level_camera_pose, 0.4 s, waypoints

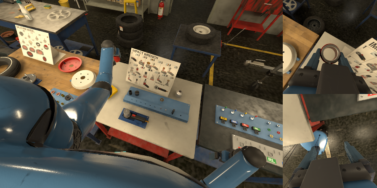R 446 748 52, 0 100 0, 94 0 -34, 94. L -204 627 787, 0 80 60, 100 0 0, 59. Base. Camera 1724, 1 83 55, 100 -1 0
R611687263500600500594500466094 L449657447500580560600500500059 B500500500

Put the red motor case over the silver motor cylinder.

L458665408508580560599500487049
